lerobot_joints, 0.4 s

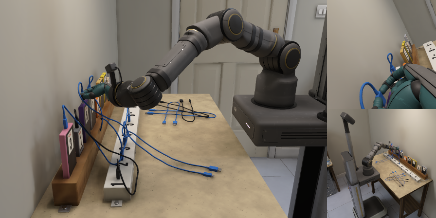R joints -26 61 15 64 81 -76 24, 670 181 1005, 97 -3 -25, -5 -100 -4, 2, tips 14 29 90, 15 49 92, 6 38 52. Torso joints 564. Base. Camera 472 986 1243, -3 -94 -33, -100 3 1
{"j1.pos": -25.7, "j2.pos": 60.9, "j3.pos": 15.1, "j4.pos": 63.5, "j5.pos": 81.1, "j6.pos": -76.3, "j7.pos": 23.8, "grip.pos": 3, "thumb_x.pos": 14.5, "thumb_y.pos": 28.8, "thumb_z.pos": 90.1, "index_x.pos": 15.2, "index_y.pos": 49.4, "index_z.pos": 91.9, "middle_x.pos": 5.6, "middle_y.pos": 37.6, "middle_z.pos": 52.2, "t1.pos": 563.8, "forward.pos": 0.0, "left.pos": 0.0, "turn_left.pos": 0.0}

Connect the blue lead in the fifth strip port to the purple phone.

{"j1.pos": -26.5, "j2.pos": 63.6, "j3.pos": 14.9, "j4.pos": 59.9, "j5.pos": 81.9, "j6.pos": -78.2, "j7.pos": 22.6, "grip.pos": 0, "thumb_x.pos": 15.4, "thumb_y.pos": 33.8, "thumb_z.pos": 88.1, "index_x.pos": 16.1, "index_y.pos": 44.3, "index_z.pos": 89.6, "middle_x.pos": 5.6, "middle_y.pos": 37.7, "middle_z.pos": 52.5, "t1.pos": 563.8, "forward.pos": 0.0, "left.pos": 0.1, "turn_left.pos": 0.0}
